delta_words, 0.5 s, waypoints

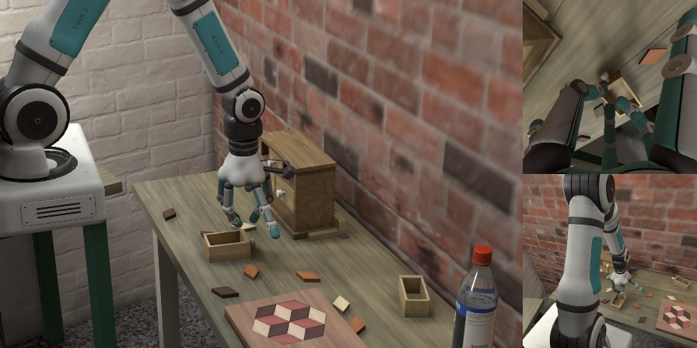R -38 767 1538, 0 100 0, -97 0 -25, 20, tips 0 -18 146, 111 -36 131, 11 14 147, -11 14 146, -113 -37 129. Base. Camera 1579, 0 40 92, 100 0 0

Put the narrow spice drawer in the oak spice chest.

R left 2 down 31 away 1 tipaway 0 close 3t500503500i501499499m498497500r502498500l501500501
